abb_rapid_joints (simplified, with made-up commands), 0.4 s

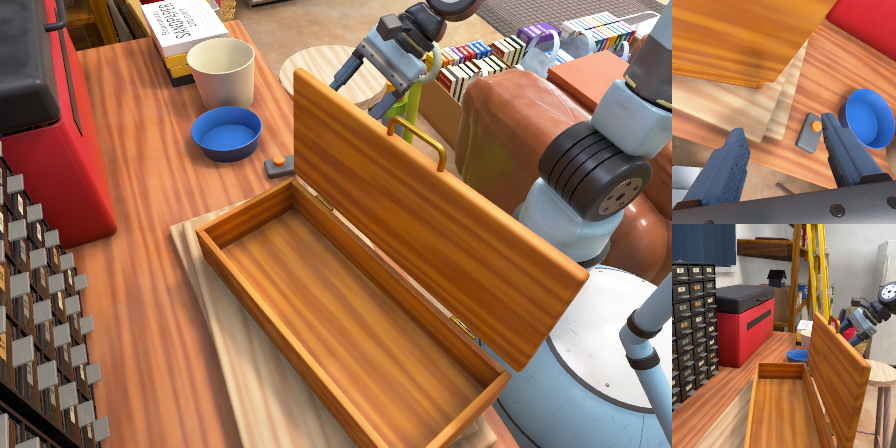R joints -76 -20 -30 140 27 20 89, 434 327 196, 20 65 -73, 87 22 44, 66. Camera -71 746 671, 51 -40 -76, -61 -79 1
MoveAbsJ [-76.4,-19.7,-29.9,140.2,27.3,20.1,89.2], v10, fine, tool0;
g_MoveTo 66.1;

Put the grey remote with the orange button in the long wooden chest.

MoveAbsJ [-83.5,-9.6,-44.6,137.4,44.2,20.4,84.9], v200, fine, tool0;
g_MoveTo 66.3;
